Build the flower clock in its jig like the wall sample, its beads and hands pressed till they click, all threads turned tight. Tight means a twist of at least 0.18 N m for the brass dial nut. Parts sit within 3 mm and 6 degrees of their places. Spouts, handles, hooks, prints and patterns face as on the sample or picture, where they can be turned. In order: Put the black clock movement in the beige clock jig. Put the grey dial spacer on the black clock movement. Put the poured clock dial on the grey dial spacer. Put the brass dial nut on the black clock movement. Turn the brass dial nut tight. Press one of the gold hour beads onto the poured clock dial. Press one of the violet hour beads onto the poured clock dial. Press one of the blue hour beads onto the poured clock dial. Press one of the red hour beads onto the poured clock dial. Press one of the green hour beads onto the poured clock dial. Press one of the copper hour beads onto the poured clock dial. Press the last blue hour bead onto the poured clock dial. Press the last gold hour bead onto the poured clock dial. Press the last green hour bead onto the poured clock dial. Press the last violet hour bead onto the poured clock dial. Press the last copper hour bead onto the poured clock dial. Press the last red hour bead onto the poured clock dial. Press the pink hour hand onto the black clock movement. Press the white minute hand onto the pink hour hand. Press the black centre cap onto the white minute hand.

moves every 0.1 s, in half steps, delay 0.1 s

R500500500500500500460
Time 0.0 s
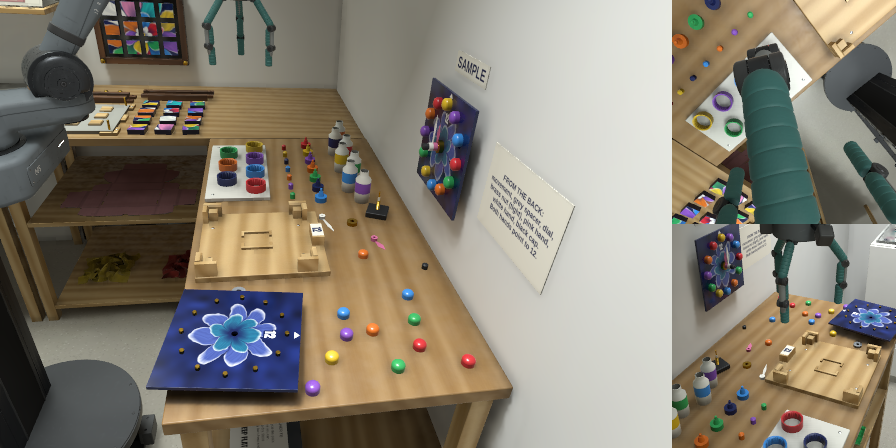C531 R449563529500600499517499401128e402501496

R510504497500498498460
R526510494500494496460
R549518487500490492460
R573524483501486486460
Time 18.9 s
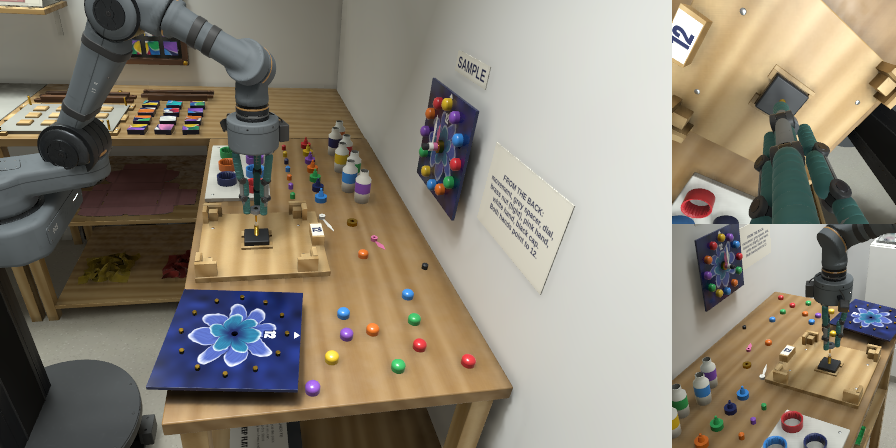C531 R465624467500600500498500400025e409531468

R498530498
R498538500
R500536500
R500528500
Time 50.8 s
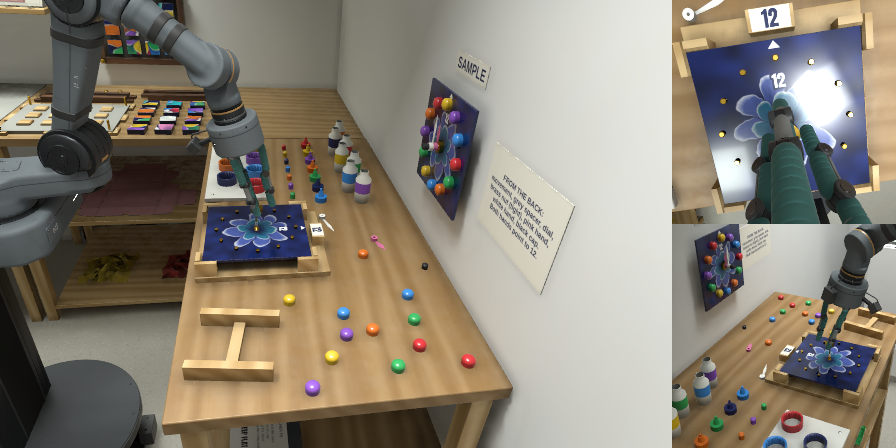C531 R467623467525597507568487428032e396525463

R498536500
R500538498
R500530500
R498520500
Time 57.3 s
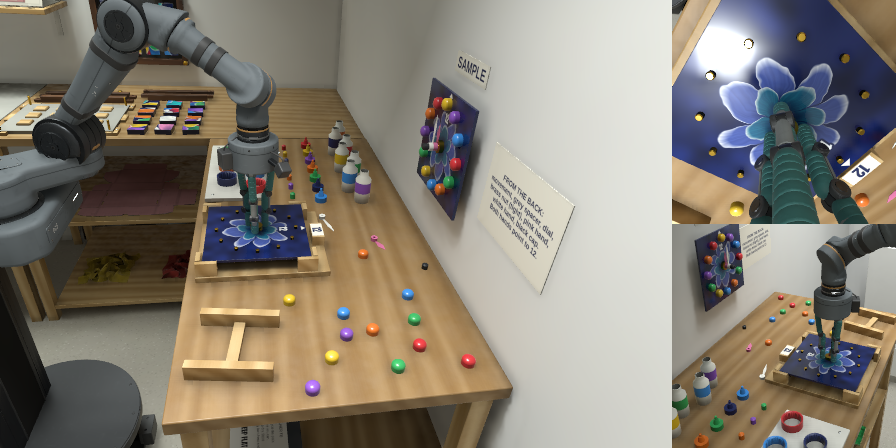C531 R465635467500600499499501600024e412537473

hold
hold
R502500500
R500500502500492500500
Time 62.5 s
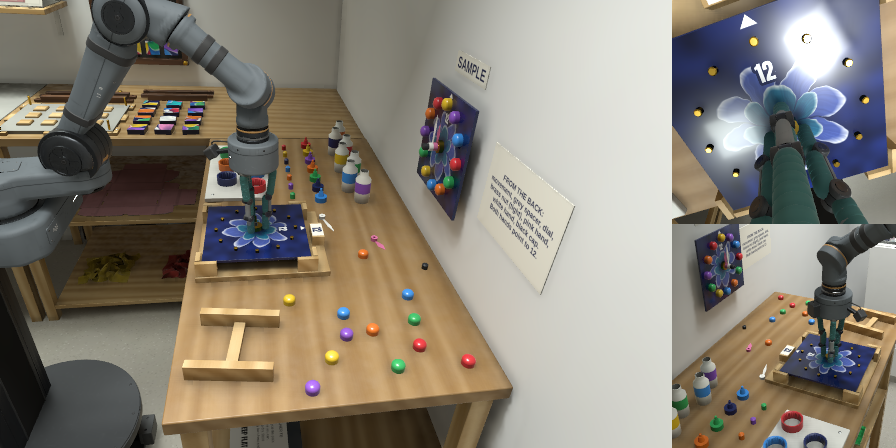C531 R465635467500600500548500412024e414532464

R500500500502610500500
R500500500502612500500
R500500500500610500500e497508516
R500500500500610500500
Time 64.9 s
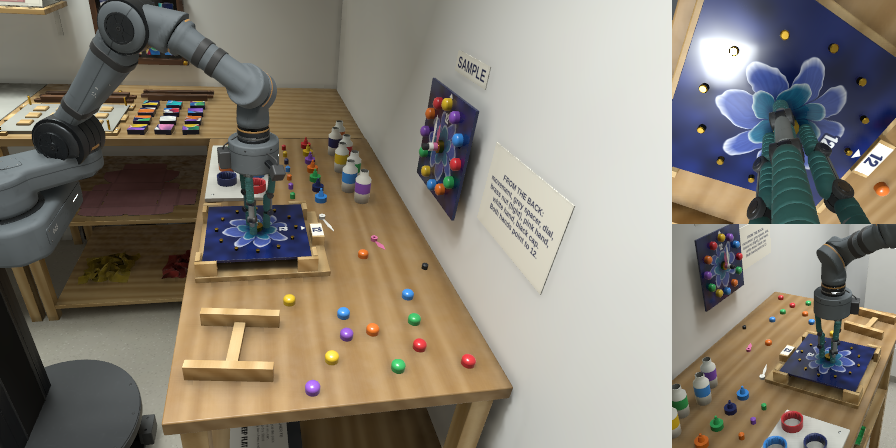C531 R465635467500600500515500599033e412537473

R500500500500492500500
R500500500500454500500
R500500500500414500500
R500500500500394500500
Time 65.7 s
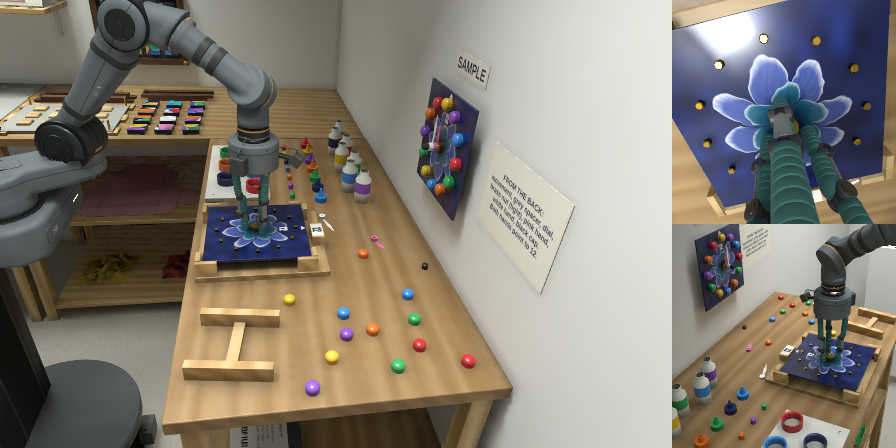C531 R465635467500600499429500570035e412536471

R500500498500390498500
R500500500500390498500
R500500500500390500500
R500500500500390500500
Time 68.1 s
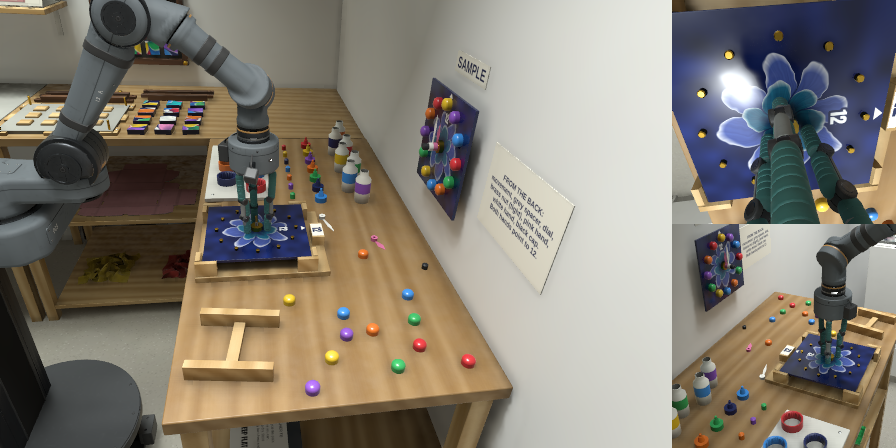C531 R465635467500600500565500576035e415531459

R500500500500500500490
hold
hold
hold
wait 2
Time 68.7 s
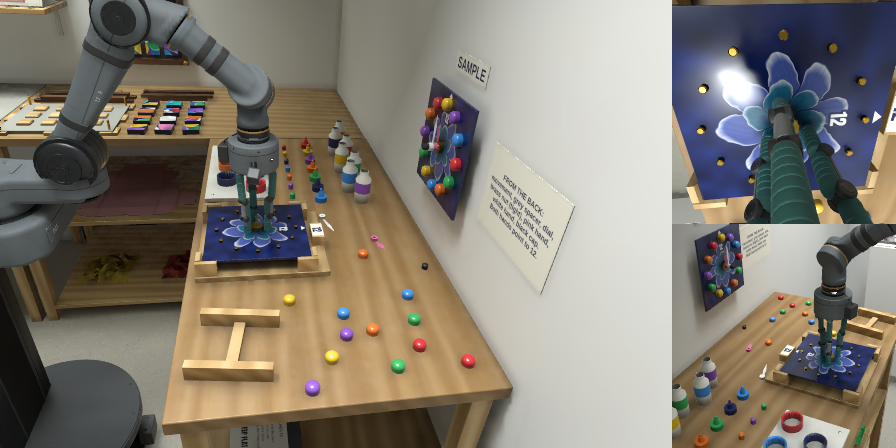C531 R465635467500600500563500578035e415531459

hold
R500500500500502500497
hold
R500500500500500500500
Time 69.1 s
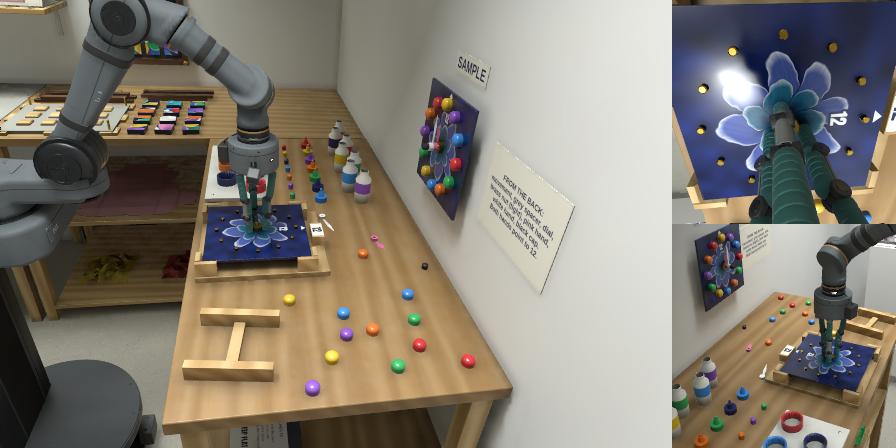C531 R465635467500600500564500577025e415531459

R500500500500506500495
R500500500500544500500
R500500500500586500500
R500500500500608500500
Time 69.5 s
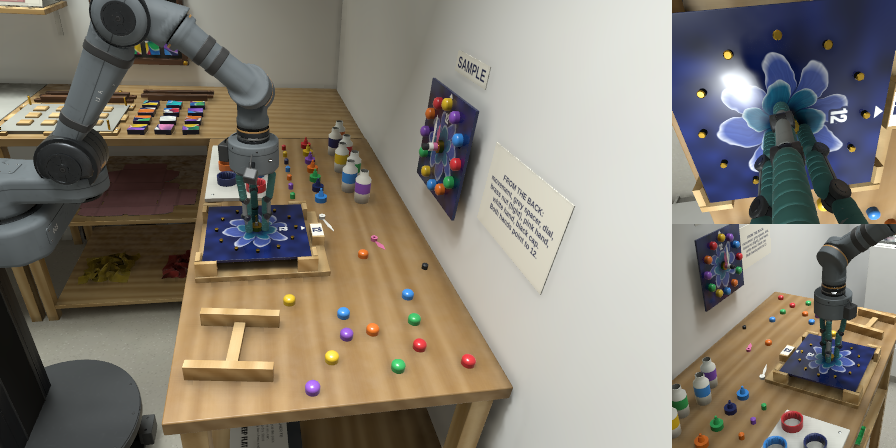C531 R465635467500600500573500568025e415531459

R500500500500610500500
R500500500500610500500
R500500500500610502500
R500500500500612502500
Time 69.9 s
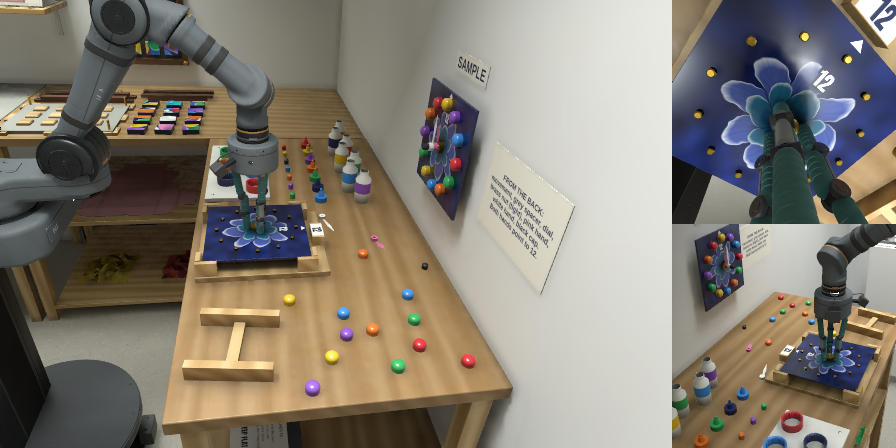C531 R465635467500600500600500494025e414531462

R500500500500610500500
R500500500500610500500
R500500500500610500500
R500500498500610500500
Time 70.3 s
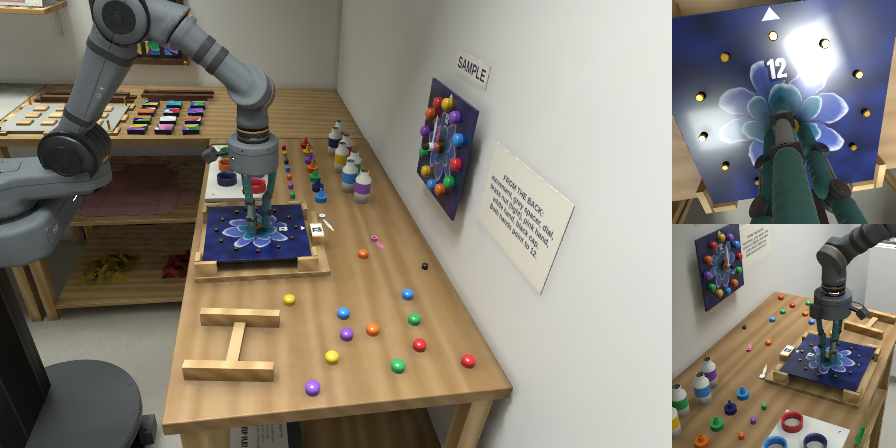C531 R465635467500600500563500423025e414532464

R500500498500610500500
R500500500500612500500
R500500500500610500500
R500500500500610500500
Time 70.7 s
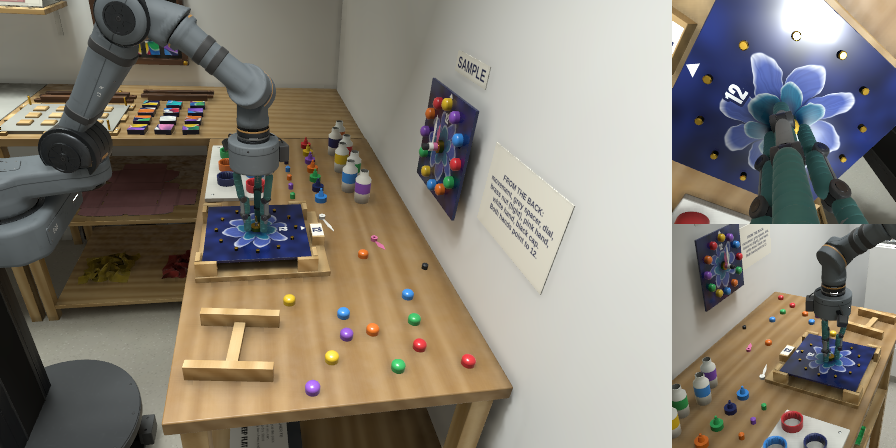C531 R465635467500600500486500401025e414532466

R500500498500610500500
R500500500500610500500
R500500500500610500500
R500500500500610500500
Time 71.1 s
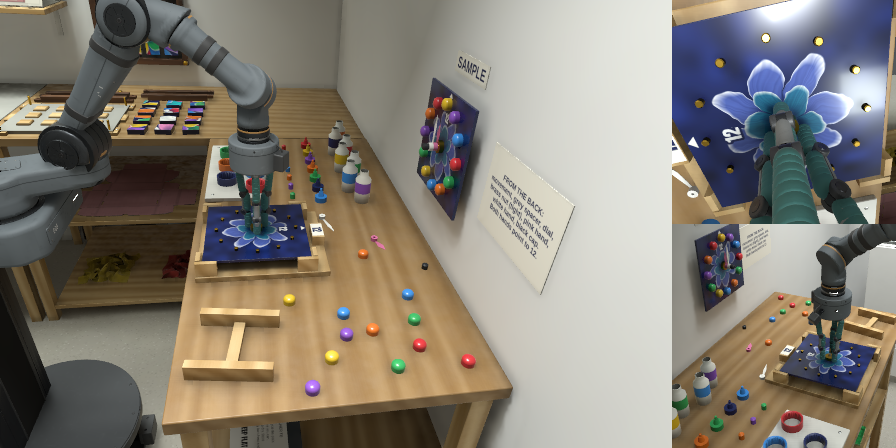C531 R465635467500600500418500443025e413533468

R498500500502610500500
R498500500502612500500e495510512
R500500500500612500500
R500500502498610500500
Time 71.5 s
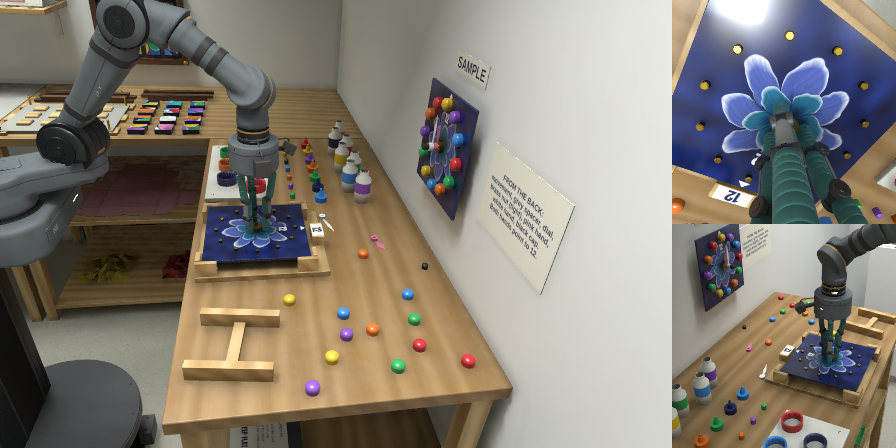C531 R465635466500600500402500521025e413535470

R500500500500610500500
R500500500500610500500
R500502500500610500500
R500498500500610500500
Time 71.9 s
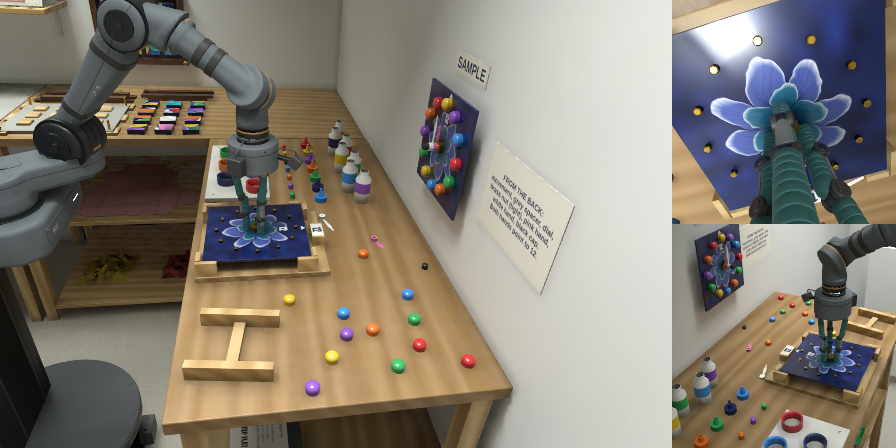C531 R465635467500600500449500586025e412536472

R500498500500602500500
R500498500500564500500
hold
R500498500500504500500
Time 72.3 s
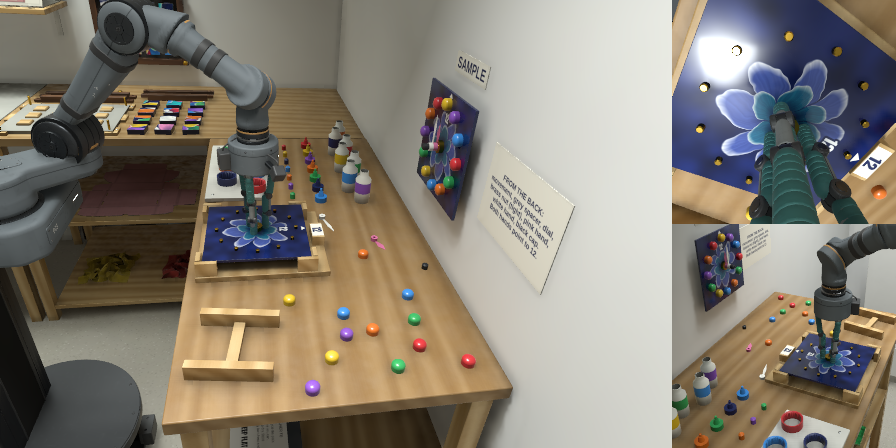C531 R465635467500600500515500599025e411538473

hold
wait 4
R500496500
hold
hold
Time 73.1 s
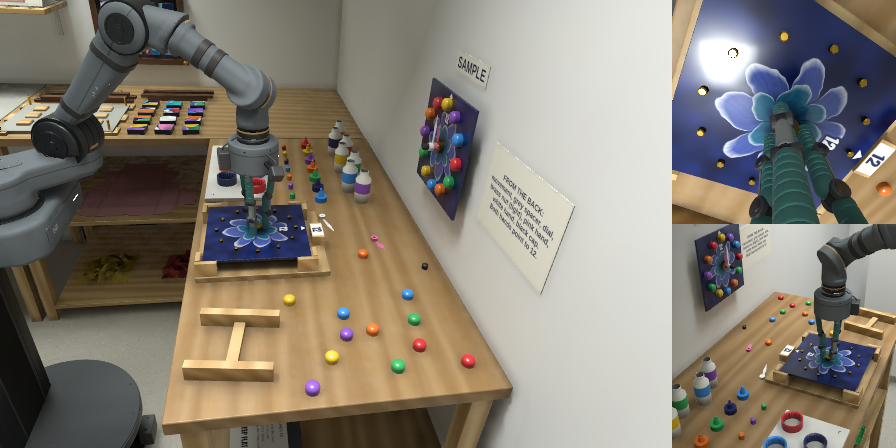C531 R465635467500600500517500599024e411538473

hold
R500498500500500500510
hold
hold
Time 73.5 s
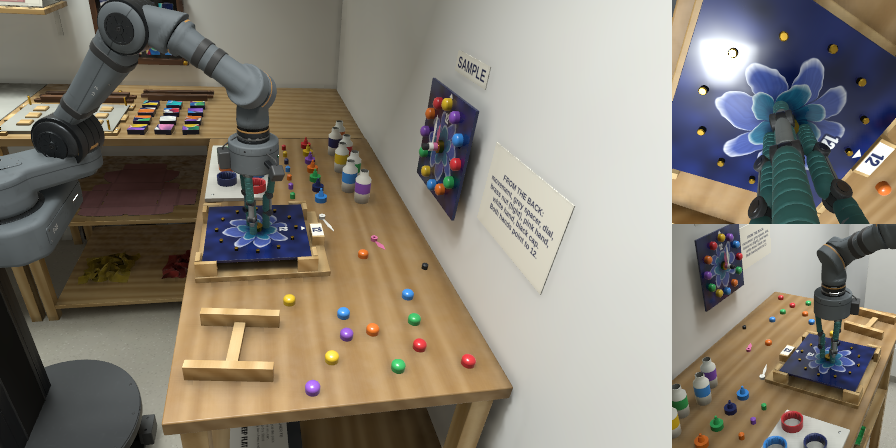C531 R465635467500600500517500599029e411538473

hold
R500500500500476500500
R500500500500432500500
R500500500500400500500
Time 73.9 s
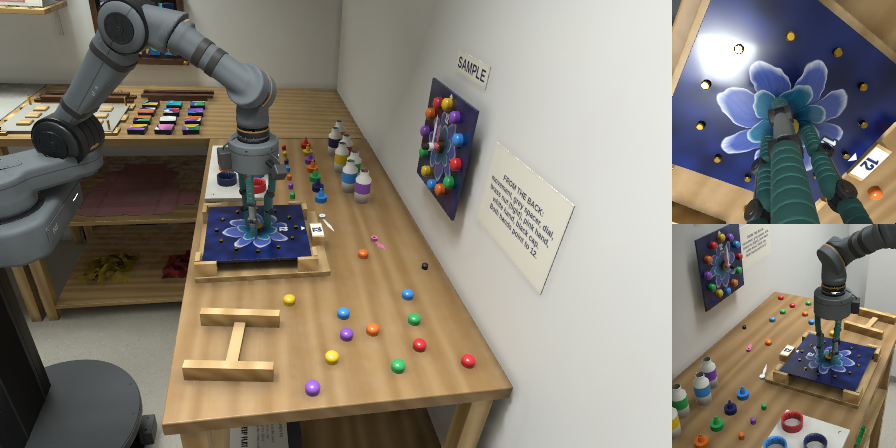C531 R465635467500600500510500600035e411537473

R500502500500390500500
R500500500500390500500
R500500500500390500500
R500500500500390500500
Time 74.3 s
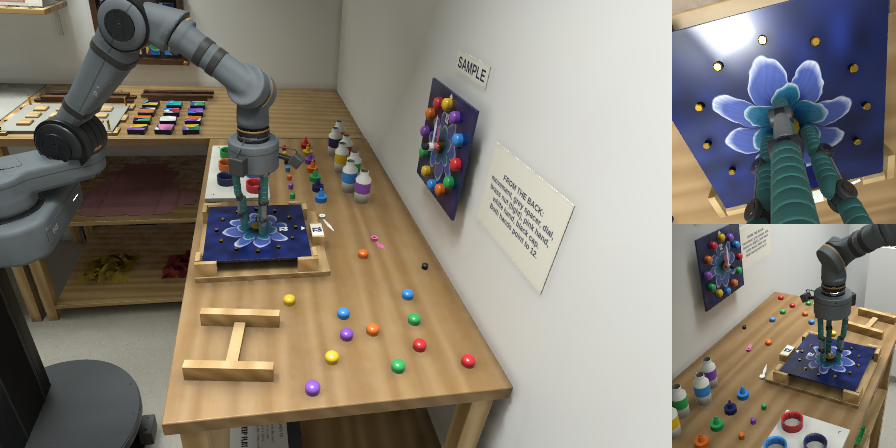C531 R465635467500600499430500571035e412536472

R500500500502390500500
R500500500502390500500
R500500500500390500500
R500500500500390500500
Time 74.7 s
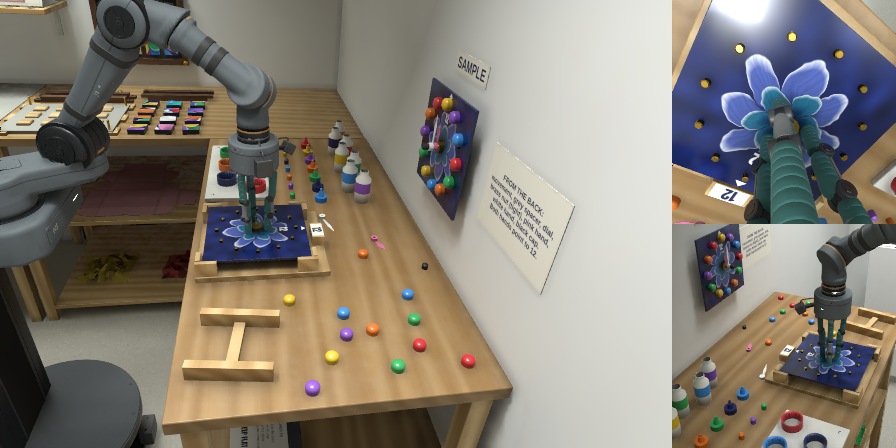C531 R465635467500600500400500507035e413534470

R500500500500390500500
R500500500500390500500
R500500500500390500500
R500500500502390500500
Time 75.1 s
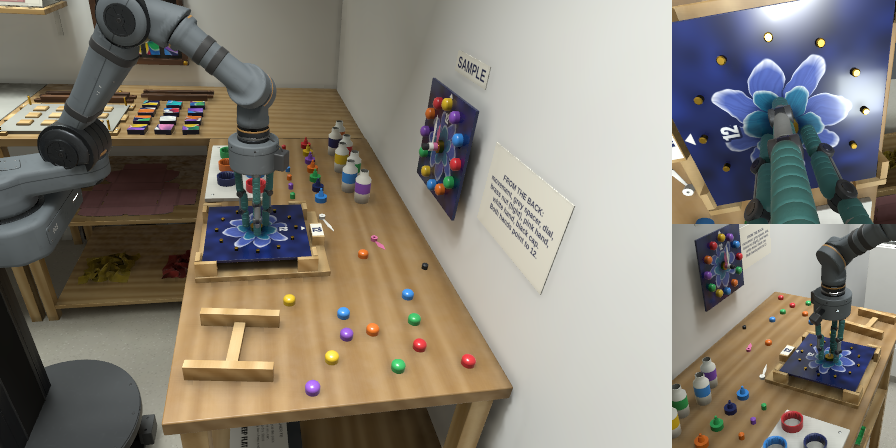C531 R465635467500600499434499425035e413533468

R500500500502390500500
R500500500500390500500
R500500500500390500500
R500500500500390500500
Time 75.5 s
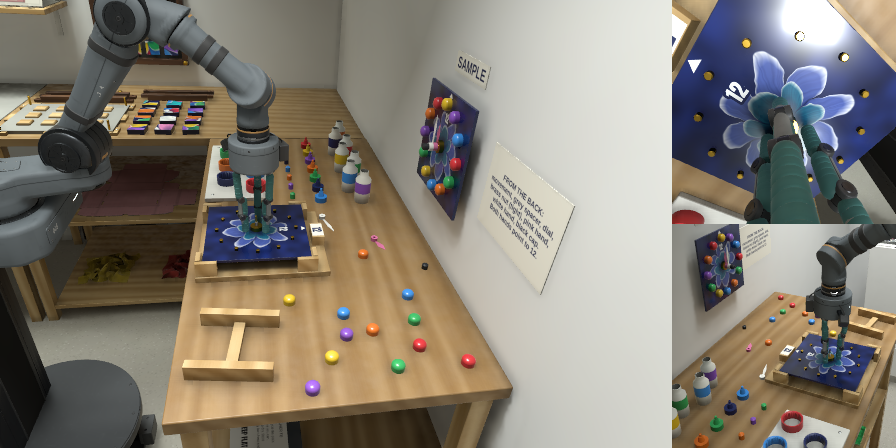C531 R465635467500600500511500401035e414532466

R500500500500392500500e500498494
R500500500500392500500
R500500502500390500500
R500500498500388500500
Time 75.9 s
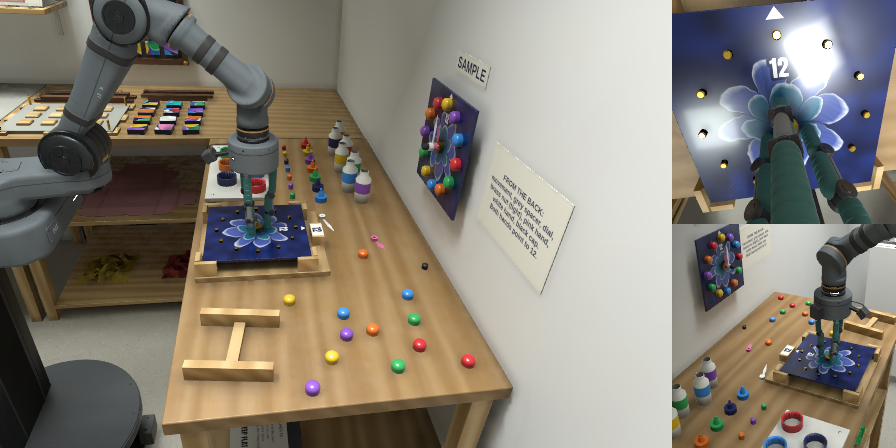C531 R465635467500600499580500439035e414532464

R500500498500390500500
R500500500500390500500
R500500502500390500500
R500500500500390500500
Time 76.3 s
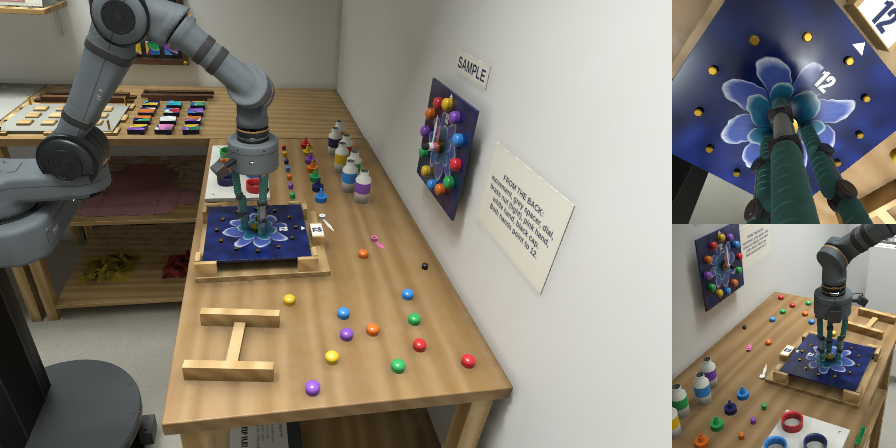C531 R465635467500600500598500518035e414531461

R500500500500390500500
R500500500500414500500
R500500500500458500500
hold
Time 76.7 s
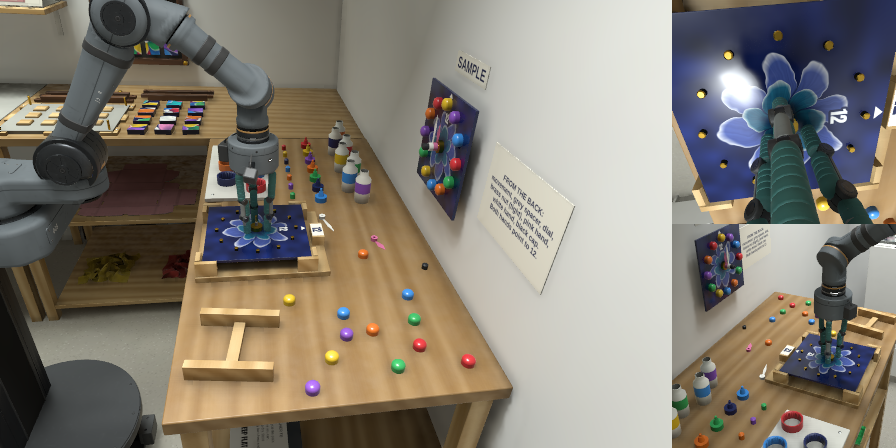C531 R465635467500600500565500576035e415531459

hold
R500500500500502500490
hold
hold
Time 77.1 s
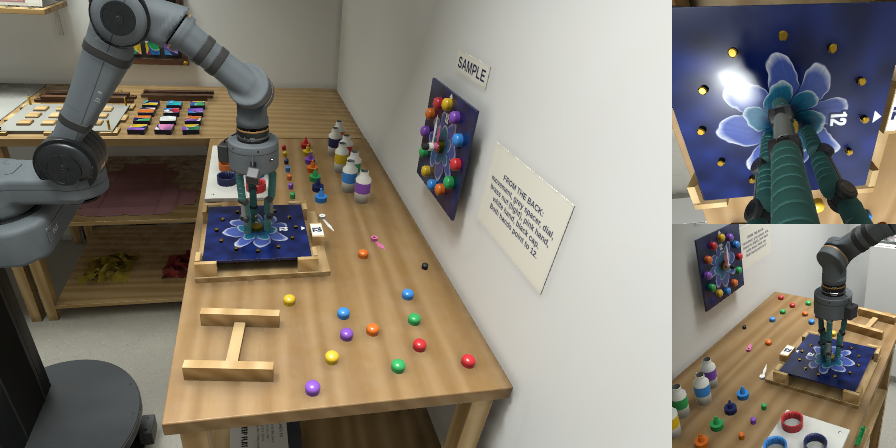C531 R465635467500600500564500577033e415531458

hold
R500500500500500500497
hold
R500500500500524500495
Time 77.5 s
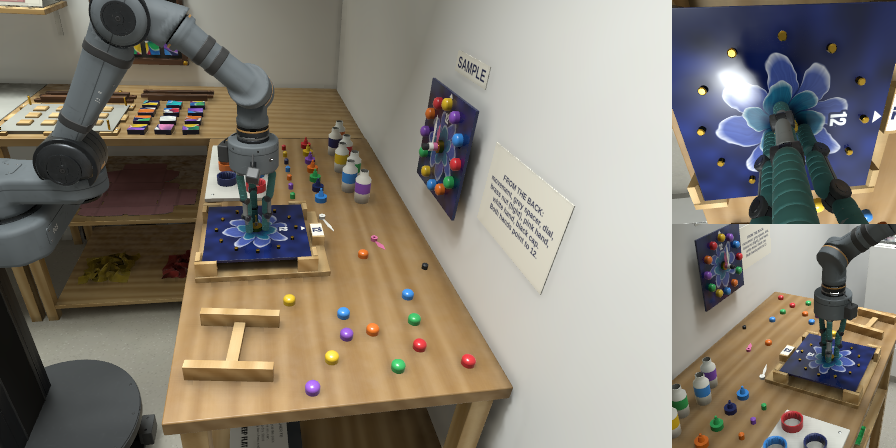C531 R465635467500600500564500577025e415531458

R500500500502568502500
R500500500502600502500e499500516
R500500500500610500500
R500500500498610500500
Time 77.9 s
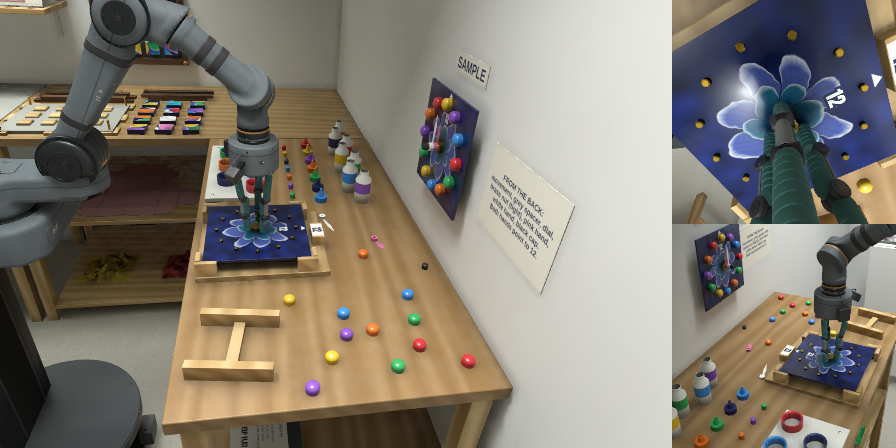C531 R465635467500600501594500533025e415531460

R500500500500610500500
R500500500502610500500
R500500500500610500500
R500500500500610502500
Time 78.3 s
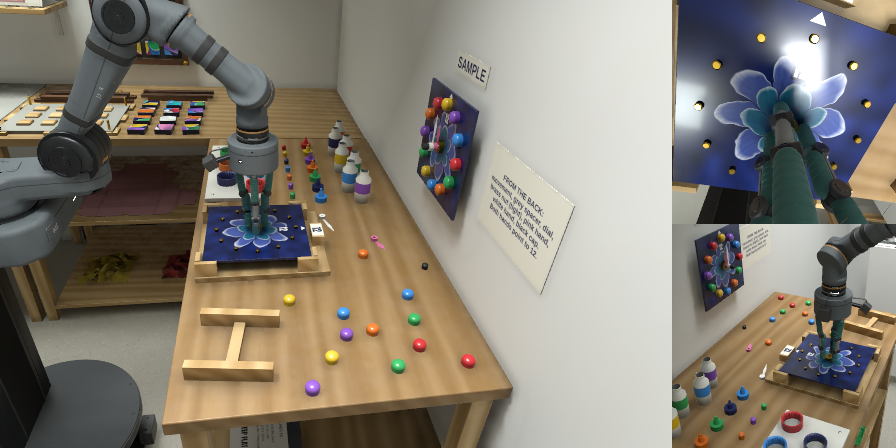C531 R465635467500600500589500454025e414531463

R500500500500610500500
R500500500500610500500
R500500500500610500500
R502500500500610500500
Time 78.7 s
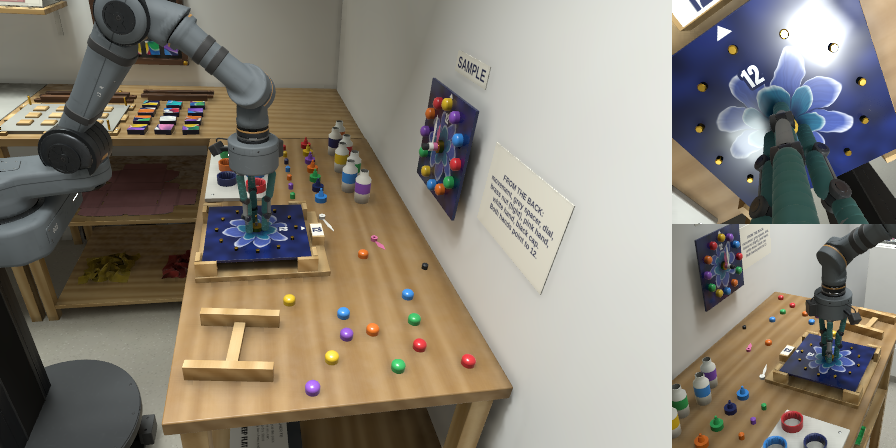C531 R465635467500600500526500404025e414532466

R502500500500610500500
R502500498500610500500
R502500498500610500500
R500500498500612498500
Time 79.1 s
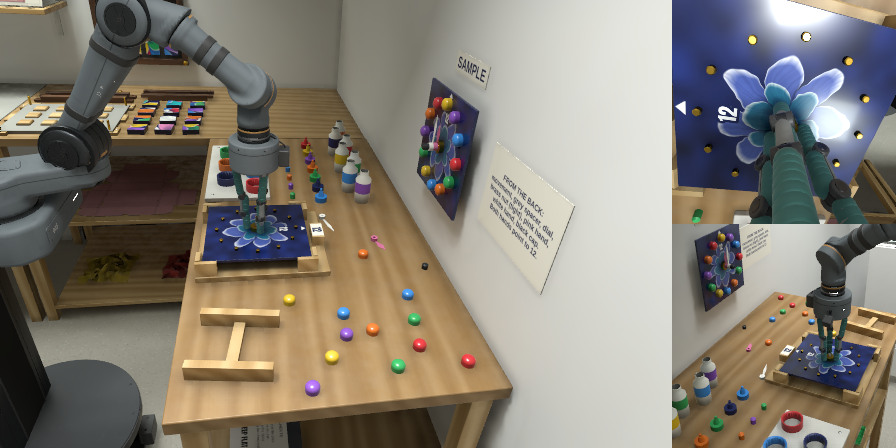C531 R465635467499600500448499415025e414533468

R500500498500612498500
R502500498500610500500
R502500498500610500500
R500500498500610500500
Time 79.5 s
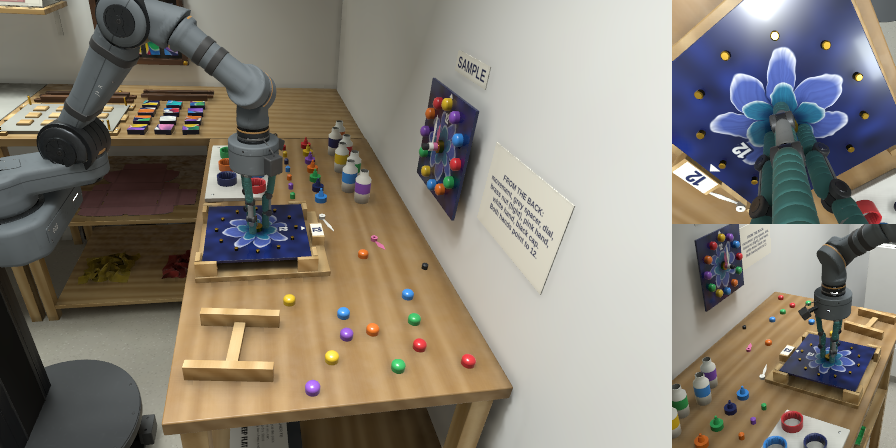C531 R465635467500600500402500481025e413534469

R500500498500610500500
R500500498500610500500
R500500500498610500500
R500500500498610500500
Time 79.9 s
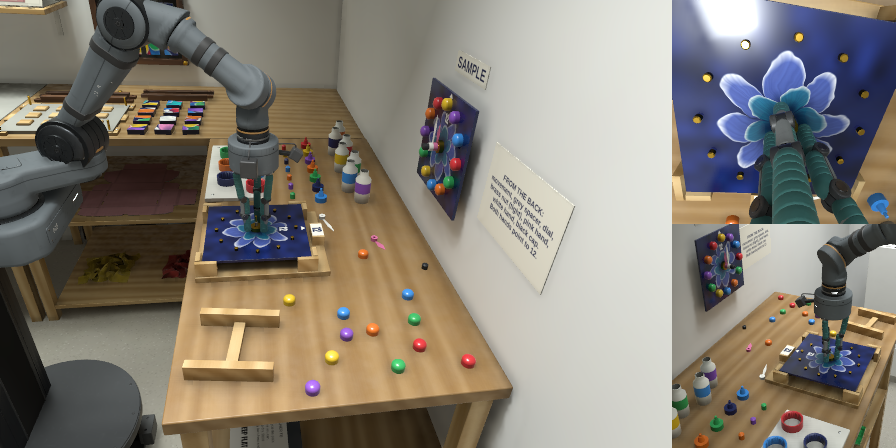C531 R465635467500600501413500550025e412535471

R500500500500610500500
R500500498500610500500
R500500500500610500500
R500500500500586500500
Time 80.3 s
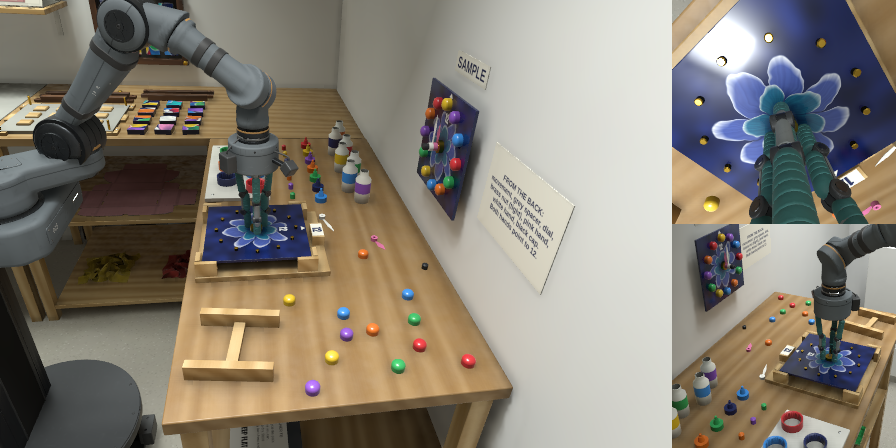C531 R465635467500600500488500599025e412536472

R500500500500544500500
hold
hold
hold
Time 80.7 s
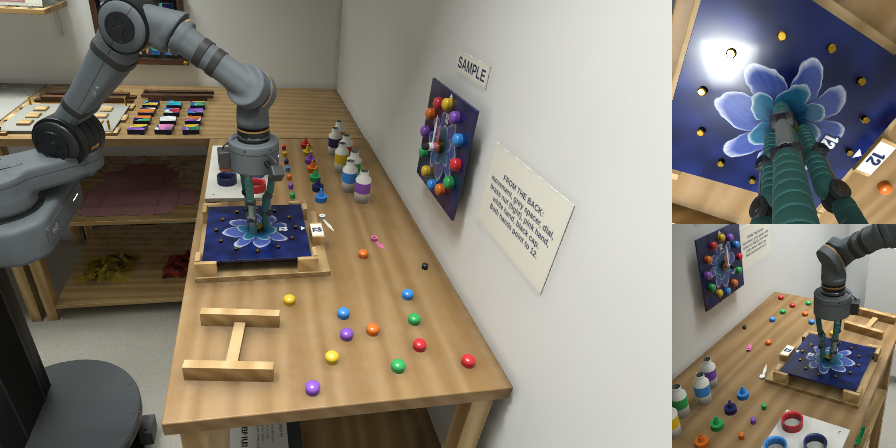C531 R465635467500600499517501598024e412537473

hold
hold
R500502500
hold
hold
R500502500502500500510
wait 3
